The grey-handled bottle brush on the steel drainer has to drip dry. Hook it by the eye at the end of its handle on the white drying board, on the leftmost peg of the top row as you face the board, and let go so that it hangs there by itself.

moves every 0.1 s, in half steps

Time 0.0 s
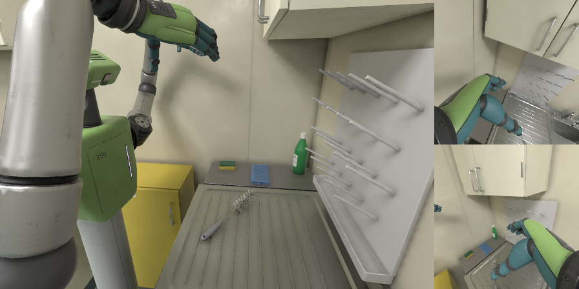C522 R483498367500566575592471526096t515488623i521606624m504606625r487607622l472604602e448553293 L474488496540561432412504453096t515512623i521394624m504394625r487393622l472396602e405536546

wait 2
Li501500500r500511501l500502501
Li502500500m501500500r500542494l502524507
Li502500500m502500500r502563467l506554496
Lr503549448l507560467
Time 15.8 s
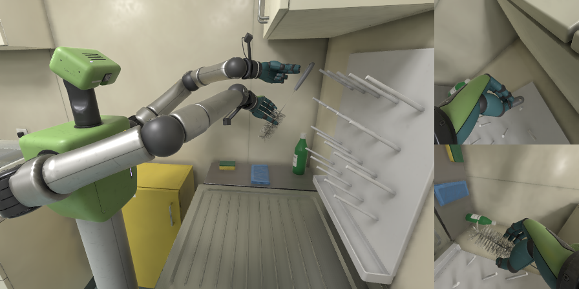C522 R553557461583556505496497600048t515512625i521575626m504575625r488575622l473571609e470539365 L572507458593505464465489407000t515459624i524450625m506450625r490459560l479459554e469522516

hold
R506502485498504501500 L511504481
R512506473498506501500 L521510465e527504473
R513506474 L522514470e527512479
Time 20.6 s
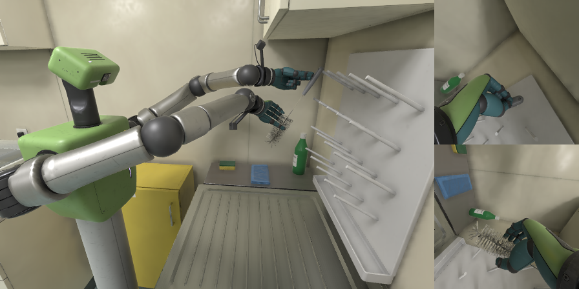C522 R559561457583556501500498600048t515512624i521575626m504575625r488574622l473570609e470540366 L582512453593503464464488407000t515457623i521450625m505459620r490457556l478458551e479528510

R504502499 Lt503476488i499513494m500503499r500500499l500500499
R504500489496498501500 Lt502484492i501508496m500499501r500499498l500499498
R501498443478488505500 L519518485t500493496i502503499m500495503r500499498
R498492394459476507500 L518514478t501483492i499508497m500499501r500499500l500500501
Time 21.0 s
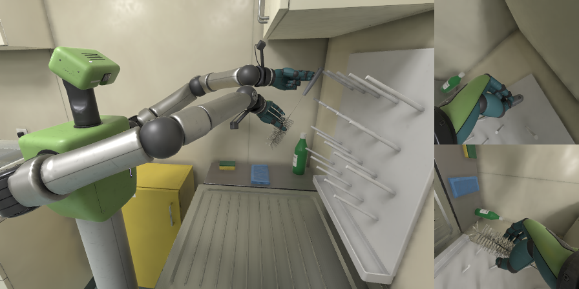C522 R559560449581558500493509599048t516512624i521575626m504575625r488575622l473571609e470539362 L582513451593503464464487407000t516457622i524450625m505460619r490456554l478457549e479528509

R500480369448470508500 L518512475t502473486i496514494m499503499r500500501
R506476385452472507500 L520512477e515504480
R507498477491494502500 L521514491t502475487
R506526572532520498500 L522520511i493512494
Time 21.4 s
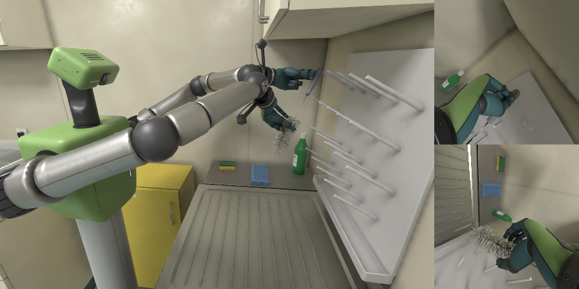C522 R559558436580559498483526595048t514512624i521575626m504575625r488575622l473571609e470537355 L583512448593503463464488408000t517451621i527452625m505460619r490456555l477457550e480528507

R511532627549530494500 L522522521m499503498l501501500
R517520617548528493500 L523520523
R509506524512506498500 L522516508t502478489r500501500
R502494419470482504500 L522514493
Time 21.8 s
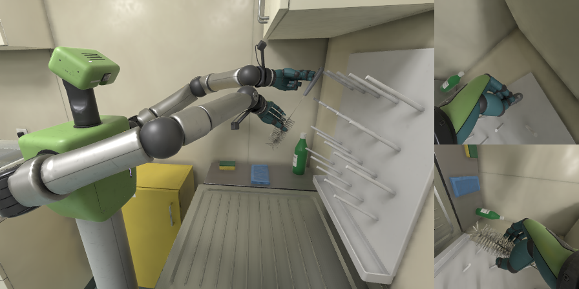C522 R560561452582558500496506600048t515512624i521575626m504575625r488574622l473571609e470540363 L583513451593503463463488408000t517452621i527452624m505461619r490457555l478458550e480528509

R505482371451470509500 L523514481m500502499
R507478384452472507500 L523514484
R509498473490494503500 L523518500m500503498
R508526568529518498500 L524522514
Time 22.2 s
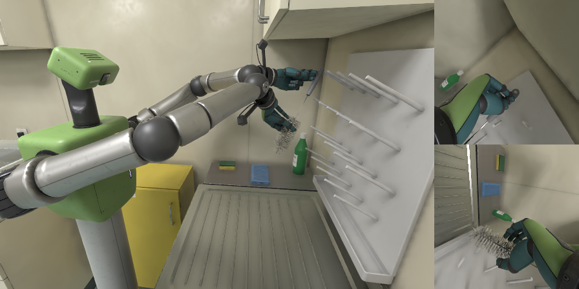C522 R560558436580560498483526595048t514512624i521575626m504575625r488575622l473571609e470538356 L583513448593503463463488408000t517447620i527452624m505462619r490457556l478458550e481528506

R513532622549528494500 L526524526t501483489
R517520614546526494500 L524522524i494511495
R510506522512506498500 L519518505t501488492i495510495
R500494420470482504500 L514514486t502489493
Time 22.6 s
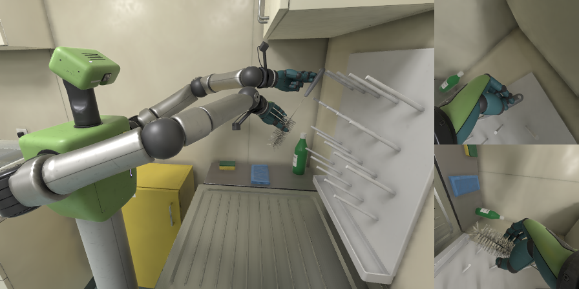C522 R561561449582558500494509599048t516512624i521575626m504575625r488574622l473571609e471540364 L585514451593503463464487408000t516443617i524456623m505463617r490457556l478458550e480529508

R502482368449470507500 L515512478m500500501
R507478384453472509500 L515510480i496507497
R509498473490494503500 L516512495t503489494
R507524566529518498500 L516516508i495508496
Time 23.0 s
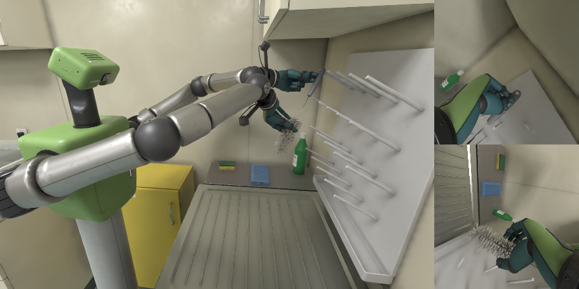C522 R561559436580559498483526595048t514512624i521575626m504575625r488575622l473571609e470538357 L585514449593504464464487407000t516442616i525456623m505464617r490457556l478458550e481528506

R511530619549528494500t503536491l499499501 L518518516
R516520613546526494500 L518516516
R509506521512506498500 L515516503t503489494
R502496422470482504500 L514514489e511506488
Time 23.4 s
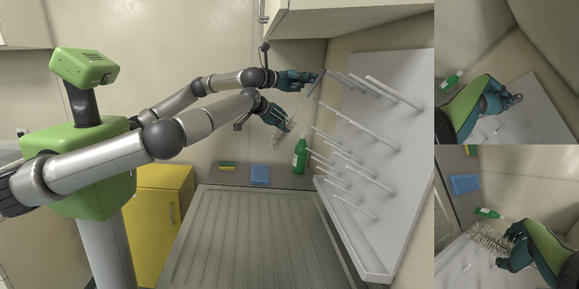C522 R562562449582558500494509599048t516512624i521575626m504575625r488574622l472571610e471541364 L586514451593503463464487408000t515442617i523457622m505463617r490457556l478458550e481529507

R502482368449470507500 L515512478e515506483
R506478383453472509500 L517512479
R507500474491494505500 L516514495
R507526566529518498500 L516518508i496509496
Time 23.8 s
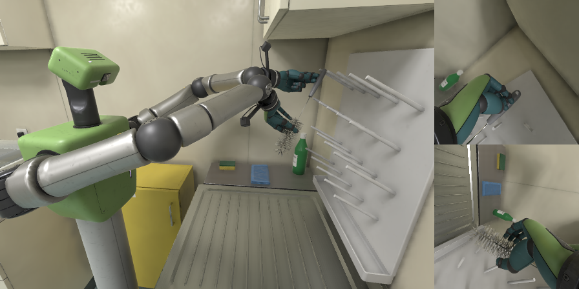C522 R562559436580559498483526595048t515512624i521575626m504575625r488575622l472572610e470539358 L586514449593504464464488407000t515441617i523456623m505463617r490457556l478458550e482529506

R512532618549530494500 L518520516
R515520611546526494500 L517516518i496508496
R509506524512504498500 L515512503i496506497
R502496422471482505500 L513510487
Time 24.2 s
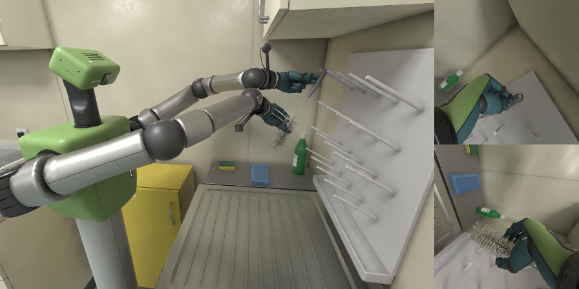C522 R563562449582558500493509599048t516512624i521575626m504575625r488574622l472571610e471542365 L587515450593503463464487408000t515441617i523457622m505463617r490457556l478458550e481530507

R500482369451472509500 L513510477
R505478381452472507500 L515512480i497508496
R506500475491494502500t502535491l501498499 L516514495
R507526566529518498500 L517518509
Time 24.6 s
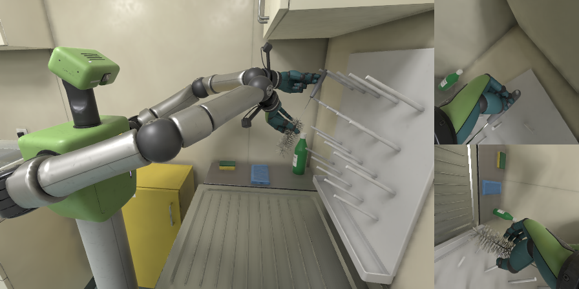C522 R563560436581559498484526595048t514512624i521575626m504575625r488575622l472572609e471539358 L587515448593504463464488407000t515440616i523456623m505463617r490457556l478458550e482529505

R511532619549528494500 L517518518
R515520611546524494500 L517516518
R508506519510504500500 L514514504
R499496422470482504500 L514510489
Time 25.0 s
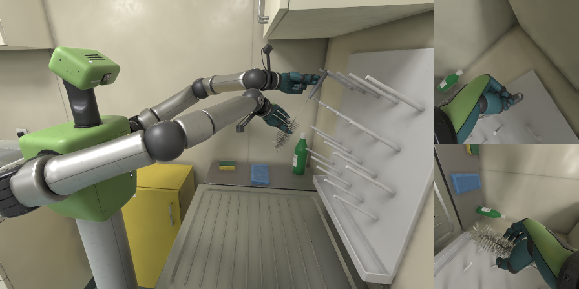C522 R564563451582558500495506600048t515512624i521575626m504575625r488574622l472571609e471543365 L588516450593504463464488408000t515441616i523457622m505464617r490457556l478458550e482530506

R501482374452472507500 L514508479
R506478383453472509500 L515510480
R506500475490494503500 L515514496
R507526566529518498500 L515518509
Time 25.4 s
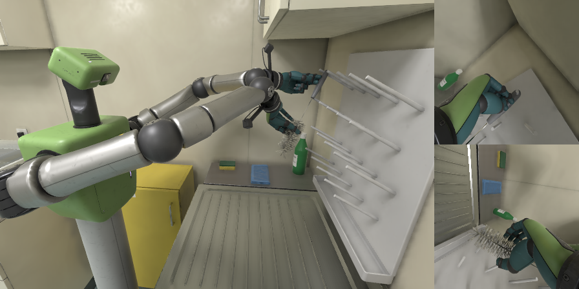C522 R564560436581559498484526595048t514512624i521575626m504575625r488575622l472571609e471540359 L588516448593504463464487408000t515440616i523457623m505464617r490457556l478458550e483529504

R512532618549528494500 L517518518
R516522623551528493500 L516516520
R511510575532516495500 L513514513
R506504526
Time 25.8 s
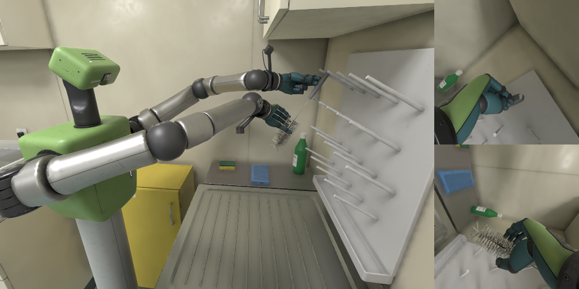C522 R565564456583556501500499600048t515512624i521575626m504575625r488574622l473571609e471544369 L589517451593504463464488408000t515440616i523458622m505463617r490457556l478458550e482530506

R504502502503500500500 Li497506497
hold
Rt501527495i500486497m500493498r500497499 L510510503t503492495
Rt500509499i500495499m500498499r500499500l500499500 L500504503t502504502i499496501m500489505r500501502l500501501e501506504
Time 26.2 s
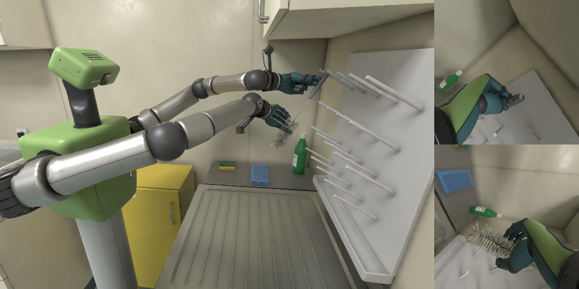C522 R566564456583556501500498600048t515512624i521575626m504575625r488575622l473571609e471544369 L589517451593504463464488408000t515440616i523457622m505463617r490457556l478458550e482530507

Rt500499500i500501500m500501500r500501500l500501500 L487498506t500529508i501476505m501469509r500502506l501502505
R503502500t500499500l500502500 L468494515t498546510i502462503m500459508r500503507l501503506
Rt500499500i500502500m500502500r500502500l500503500 L451492521i503468501m500458506r500501507l501501507
Rt500499500i500503500m500503500r500503500l500503500 L443496525t498544510i503472502m500462508
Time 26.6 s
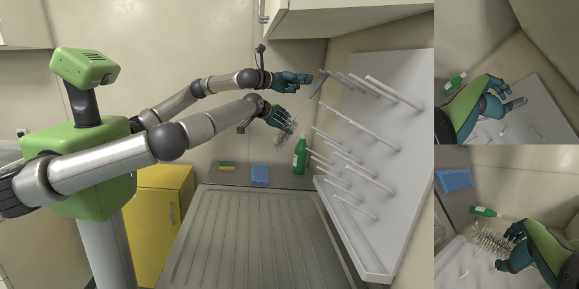C522 R566564456583556501500498600053t515508624i521576626m504576625r488576622l473573609e471544369 L583516454593504463464488407013t515462623i526431625m505435623r490460563l479461557e479531512

Rt500497500i500506500m500506500r500507500l500507500 L442502526t498530501i499484499m501480502r500500502
Rt500495500i500511500m500511500r500511500l500516500 L444502526t500512499i499493500r500500502l500500501
R497500500t500490500i500514500m500514500r500515500l500515500 L446502528i499496500r500500501
R483490501t500486499i500516500m500516500r500515500l500517496 L449502526
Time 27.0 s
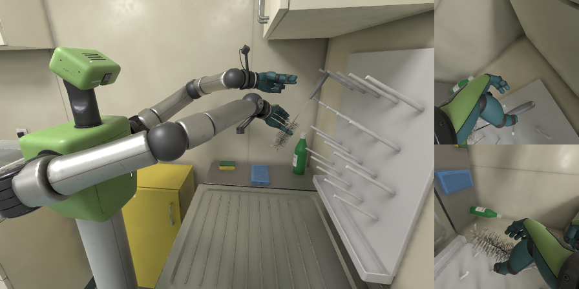C522 R565564456582557502499498600077t515499624i521591626m504590625r488591622l473591609e471544369 L569516460593505464464487407060t514491625i525415625m506415625r490460566l479461560e472533521

R466478499m500512500r500512500 L450502524i499500500
R441472496t500497500e493456452 L457502519t501499500
R421478494t500502501m500502500e490458439 L467502516
R413492490e493472434 L478502510
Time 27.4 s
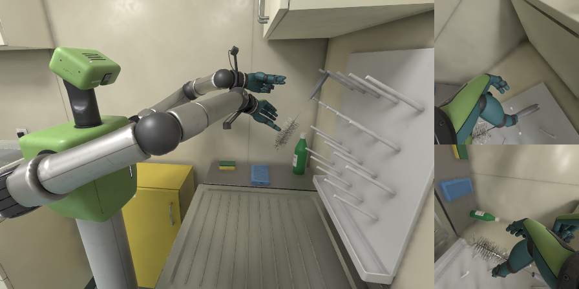C522 R554560455583556501500498600091t515493624i521599626m504599625r487600622l473598605e469536359 L561517464593505464464488407060t514491625i524415625m506415625r490460566l479461560e466535527

R417504489e495486443 L485500507
R428510491e498498453
R441508493e501508466
R459506494e503508478
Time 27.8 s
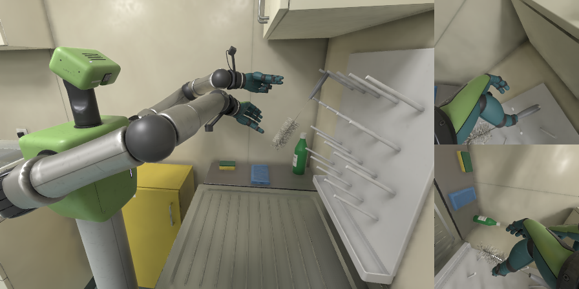C522 R537561453583556501500498600090t515494624i521599626m504599625r487600622l473599605e469535349 L559517465593505463464488407060t515491625i524415625m506415625r490460566l479461560e465536529

R476504496
R489502499
R496502501
hold
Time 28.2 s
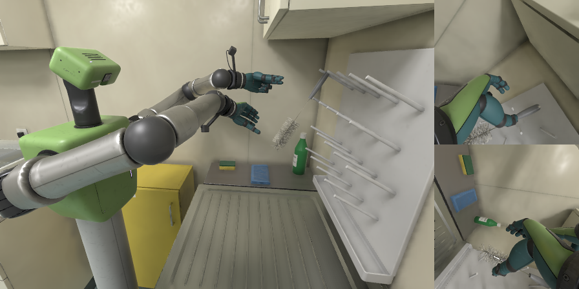C522 R535561452583556501500498600090t515494624i521599626m504599625r487600622l473599605e469535347 L559517465593505463464488407060t515491625i524415625m506415625r490460566l479461560e465536529

R500500500
hold
hold
hold
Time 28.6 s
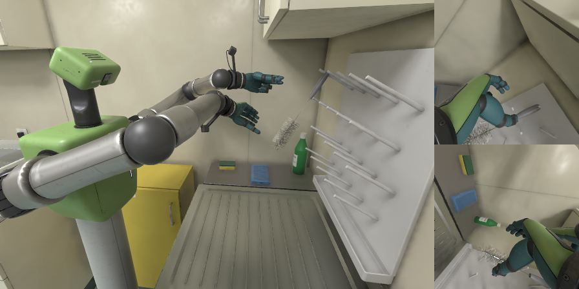C522 R535561452583556501500498600090t515494624i521599626m504599625r487600622l473599605e469535347 L559517465593505463464488407060t515491625i524415625m506415625r490460566l479461560e465536529

hold
hold
hold
hold
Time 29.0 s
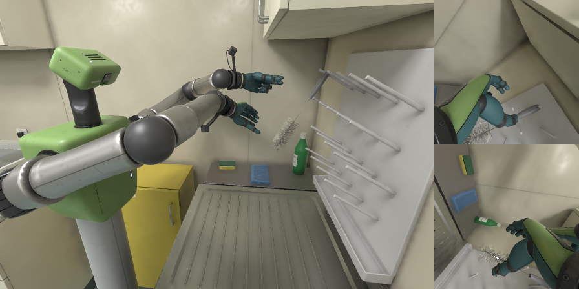C522 R535561452583556501500498600090t515494624i521599626m504599625r487600622l473599605e469535347 L559517465593505463464488407060t515491625i524415625m506415625r490460566l479461560e465536529

done
